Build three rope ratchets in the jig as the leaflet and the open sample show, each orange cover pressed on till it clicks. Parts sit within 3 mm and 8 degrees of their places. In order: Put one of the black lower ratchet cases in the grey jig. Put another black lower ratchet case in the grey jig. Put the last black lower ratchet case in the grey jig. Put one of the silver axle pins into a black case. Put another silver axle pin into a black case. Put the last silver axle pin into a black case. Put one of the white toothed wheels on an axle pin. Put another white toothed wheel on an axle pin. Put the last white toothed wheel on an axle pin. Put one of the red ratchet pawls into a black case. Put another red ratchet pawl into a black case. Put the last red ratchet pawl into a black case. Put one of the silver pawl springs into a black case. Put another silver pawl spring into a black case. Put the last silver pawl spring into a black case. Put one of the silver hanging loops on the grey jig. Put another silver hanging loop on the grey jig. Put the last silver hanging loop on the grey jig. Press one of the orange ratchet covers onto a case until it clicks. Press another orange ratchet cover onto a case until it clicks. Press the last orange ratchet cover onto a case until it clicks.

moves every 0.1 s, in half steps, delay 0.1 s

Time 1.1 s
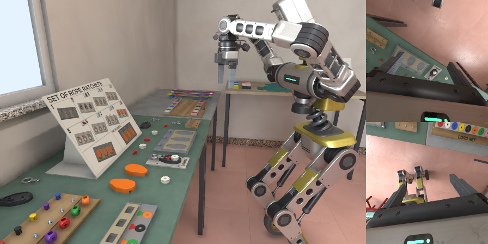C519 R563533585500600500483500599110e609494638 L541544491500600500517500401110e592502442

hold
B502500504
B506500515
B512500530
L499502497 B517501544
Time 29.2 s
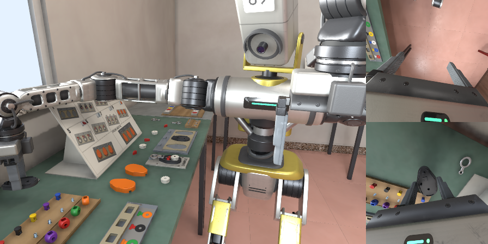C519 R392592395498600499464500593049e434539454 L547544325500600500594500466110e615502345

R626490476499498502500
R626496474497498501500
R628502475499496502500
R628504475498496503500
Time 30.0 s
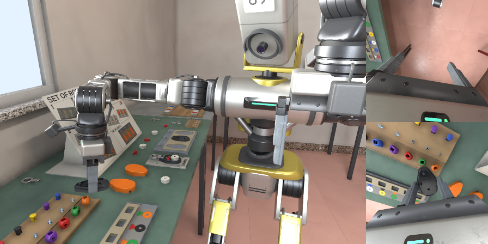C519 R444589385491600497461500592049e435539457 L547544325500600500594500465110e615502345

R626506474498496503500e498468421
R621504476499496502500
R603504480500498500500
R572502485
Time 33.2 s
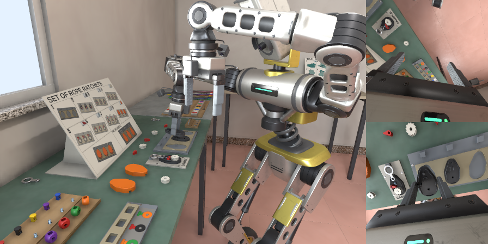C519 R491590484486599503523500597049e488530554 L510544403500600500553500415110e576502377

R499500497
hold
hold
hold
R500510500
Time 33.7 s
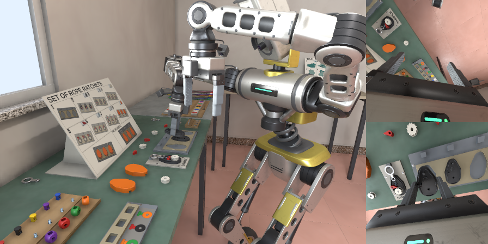C519 R491590484487599503523500597049e488530553 L510544402500600500553500415110e576502377

R501522498
R499538497
R499546497
R499542497
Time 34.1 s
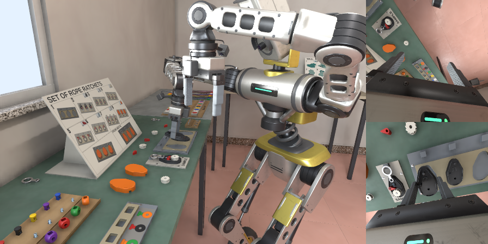C519 R491595483487599503523500597049e487532552 L510544402500600500553500415110e576502377

R499530497
R498514499500498500500
R500504500
hold
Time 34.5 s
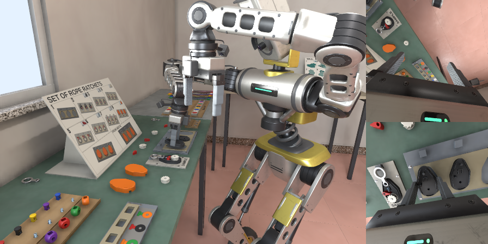C519 R490601483487599503522500597049e486534552 L510544402500600500553500415110e576502377

hold
R503502502
R504504505
R505506507
R505506507500502500500
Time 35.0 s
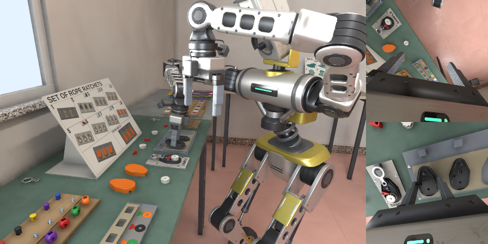C519 R491601483487599503522500598049e487534552 L510544402500600500553500415110e576502377

R503506504
R502506501
R505506498
R508504498499500497500
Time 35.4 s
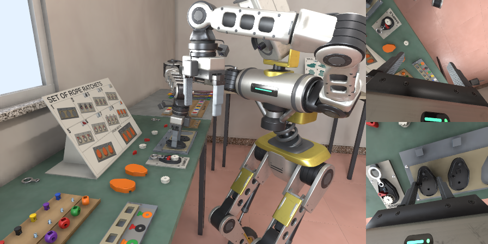C519 R492603484487599503523500597049e487535552 L510544402500600500553500415110e576502377

R505504498498500492500
R500504500496500486500
R500506500496500486500
R500506500498500487500
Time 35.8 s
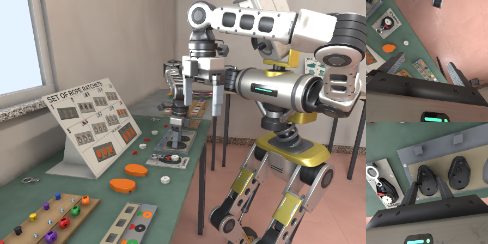C519 R492604484492600502523500597049e487536554 L510544402500600500553500415110e576502377

R500506500499500490500
R500504500498500492500
hold
hold
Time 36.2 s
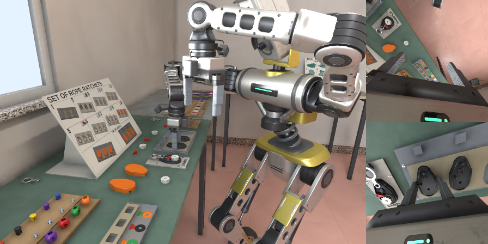C519 R492605484500600500523500597049e488537555 L510544402500600500553500415110e576502377

R500500500500500500513
hold
hold
hold
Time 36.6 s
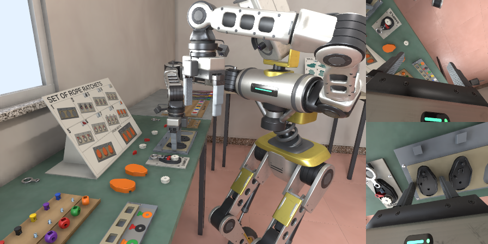C519 R492605484500600500523500597062e488537555 L510544402500600500553500415110e576502377

R498498499
R498486499
R499470502
R494452510500502500500
R487438523500508500500
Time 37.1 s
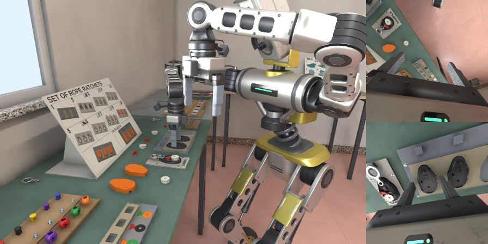C519 R492600485500600500523500597062e488536556 L510544402500600500553500415110e576502377

R470440554500518500500
R455450585500526500500
R445468602500532500500
R442482605501534498500
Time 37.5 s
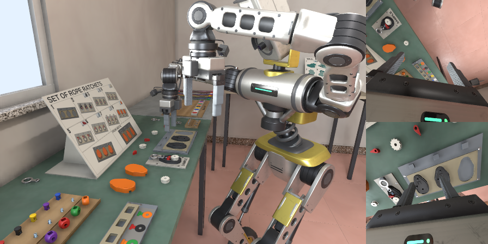C519 R485589498500600499537501593062e496536567 L510544402500600500553500415110e576502377

R440494608503534499500
R440498608502534501500
R435502608502536501500
R433502604502536501500
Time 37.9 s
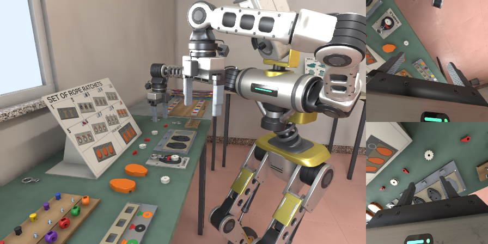C519 R470587523500600499562501579062e511542582 L510544402500600500553500415110e576502377

R431502603502534501500
R427500602502534501500
R422500599502536501500
R421502596502536501500
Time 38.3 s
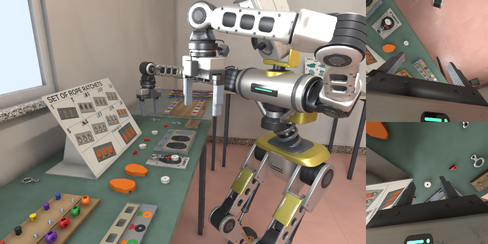C519 R457587542500600499578500563062e515544585 L510544402500600500553500415110e576502377

R419502592502534501500
R421504589502532501500
R424510583502532501500
R428516576502530501500e458482465 Le500500500
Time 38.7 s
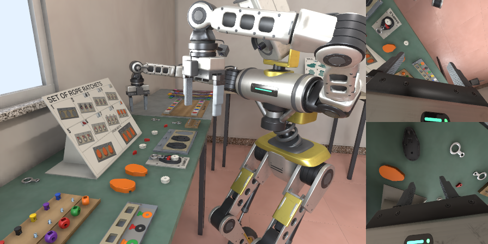C519 R441588562501600499591500541062e510542582 L510544402500600500553500415110e577502377

R434528569502526501500
R442534559503522504500
R463542537503514502500
R482536515502506501500
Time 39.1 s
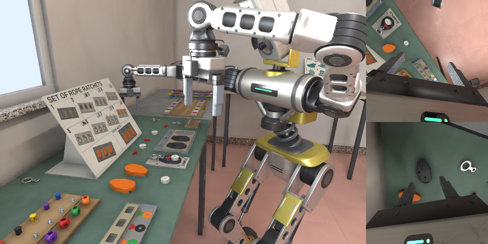C519 R428594576500600499597500524062e501539574 L510544402500600500553500415110e577502377

R494522503
hold
R498502499
hold
hold
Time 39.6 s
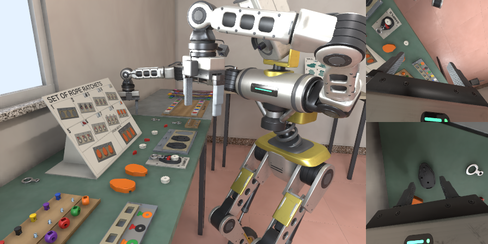C519 R427598577500600500597500523062e499540571 L510544402500600500553500415110e576502377

hold
R499500497
hold
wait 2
R499516502
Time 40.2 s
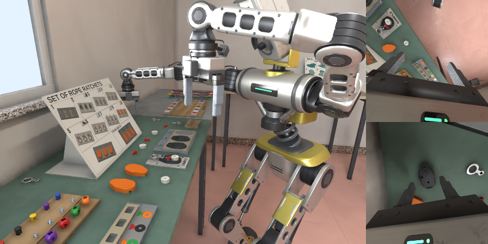C519 R427598576500600500597500523062e499540571 L510544402500600500553500415110e576502377

R499530502
R499534502
R500530500
R500524500
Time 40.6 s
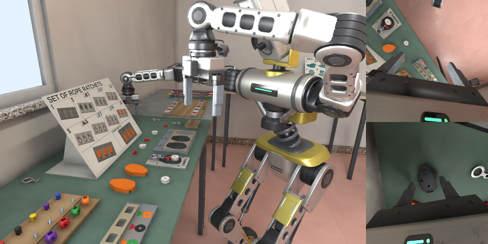C519 R427604577500600500597500523062e498541571 L510544402500600500553500415110e576502377

R500516500
R500508500
hold
hold
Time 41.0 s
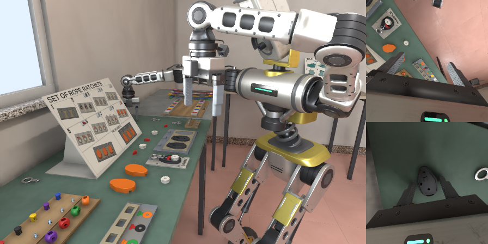C519 R427607577500600500597500523062e498542571 L510544402500600500553500415110e576502377

R500500500500500500494
hold
hold
R500500500500500500494
hold
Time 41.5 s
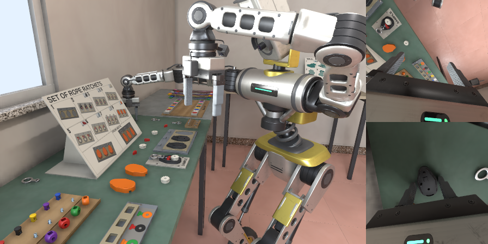C519 R427607577500600500597500523056e498542571 L510544402500600500553500415110e576502377

R500500500500500500494
hold
R500500500500500500494
R500498500
R500484500
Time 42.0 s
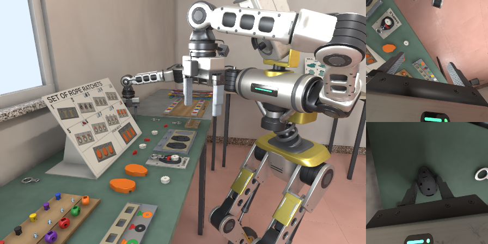C519 R427607577500600500597500523049e498542571 L510544402500600500553500415110e576502377

R501466498
R509444489500496500500
R518430476500490500500
R538434452502478501500
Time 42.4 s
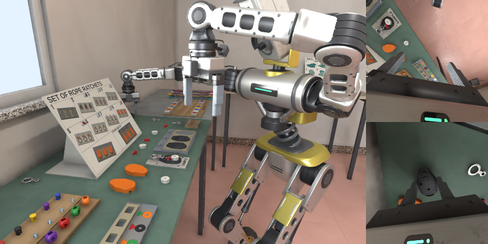C519 R429596574500600500596500526049e501540574 L510544402500600500553500415110e576502377

R555448430502468501500
R568466414502460501500
R575480402503456499500
R581490396503454499500
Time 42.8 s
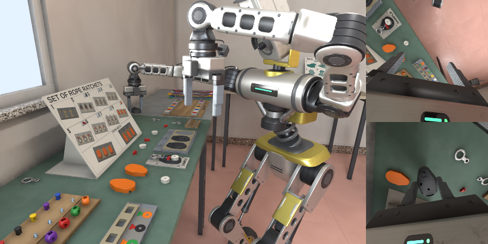C519 R440588560498600502588501548049e508541580 L510544402500600500553500415110e576502377

R582496394503454499500
R582502394500452500500
R582504394500452500500
R581502392500452500500
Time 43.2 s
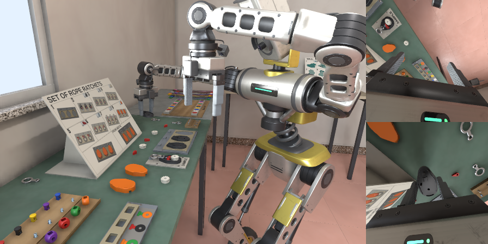C519 R457587538496600503566500575049e513543583 L510544402500600500553500415110e576502377

R576502389502452501500
R571504384502452501500
R566504381500452500500e446472454 Le500500500
R561506378500452500500e436464439
